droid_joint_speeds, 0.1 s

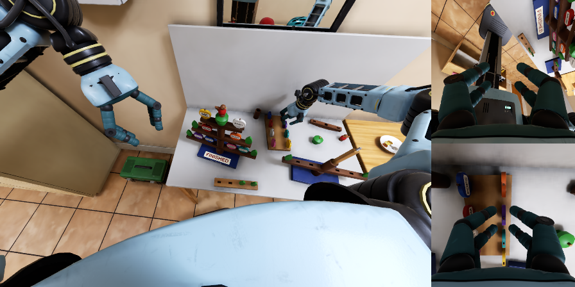R joints 90 70 -121 79 -89 50 -61, 489 -493 77, 17 -5 -98, -31 -95 0, 20, tips 19 -18 131, 19 18 131, -19 18 131, -19 -18 131. L joints 92 41 -69 109 -56 105 16, 343 97 390, -37 -20 -91, 48 -88 0, 43, tips 19 29 131, 19 -30 131, -19 -30 131, -19 29 131. Torso joints 778. Base. Head -14 60. Camera 118 -17 661, 48 -12 -87, -24 -97 0

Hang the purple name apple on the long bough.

[-0.16, -0.09, -0.01, -0.12, 0.05, -0.16, -0.02, 0.82, 0.000, 0.000, 0.000, 0.000, 0.000, 0.000, 0.000, 0.000, 0.000, 0.000, 0.000, 0.000, 0.00, 0.00, 0.00, 0.00, 0.00, 0.00, 0.00, 0.62, 0.000, 0.000, 0.000, 0.000, 0.000, 0.000, 0.000, 0.000, 0.000, 0.000, 0.000, 0.000, 0.000, 0.000, 0.000, 0.00, 0.00, 0.00]
